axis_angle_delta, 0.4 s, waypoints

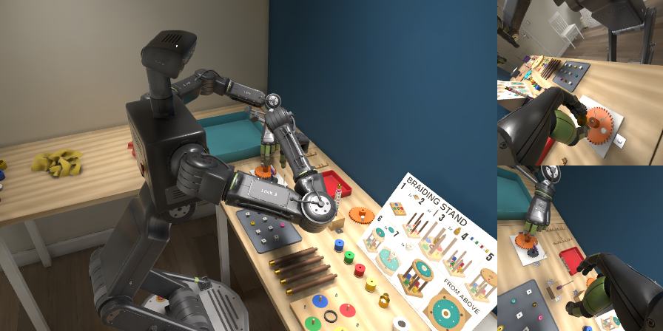R 407 -86 260, 0 0 -100, 90 44 1, 63, tips 15 7 124, 24 85 126, 6 86 125, -10 40 66, -21 39 60. L 459 185 101, -1 0 -100, 54 84 -1, 17, tips 15 -29 124, 24 -60 125, 6 -61 125, -10 -43 56, -22 -41 51. Base. Camera -183 -1013 983, 35 75 -57, 90 -43 -1

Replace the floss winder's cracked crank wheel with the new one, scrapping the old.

right position: 2.5 11.6 -1.6; rotation: 0.47 -0.88 -0.04 0.3; gripper: 5.4; thumb: 0.0 0.3 0.0; index: 0.0 -0.2 0.0; middle: 0.0 -0.3 0.0; ring: 0.0 0.0 0.0; little: 0.0 0.0 -0.1
left position: 0.4 7.5 2.2; rotation: -0.29 0.55 -0.78 0.1; gripper: 0.2; thumb: 0.1 -1.1 -0.3; index: -0.1 0.8 -0.3; middle: 0.0 0.5 -0.2; ring: 0.0 0.1 0.0; little: 0.0 0.0 0.0
base: 0.0 0.0 0.0
